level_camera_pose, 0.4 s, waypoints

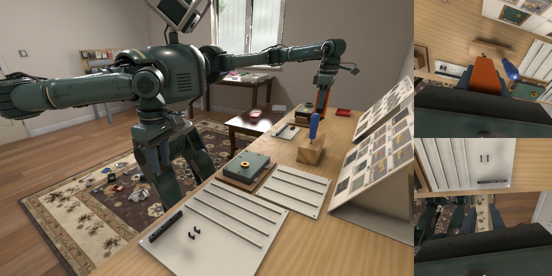R -130 286 468, 0 100 0, -46 0 -89, 30. L 457 247 835, -1 100 2, -57 1 -82, 42. Base. Camera 454, -1 42 91, 100 3 0
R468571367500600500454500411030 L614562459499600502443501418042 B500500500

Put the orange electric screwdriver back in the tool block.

R467571367 L614572459499600501442501418032
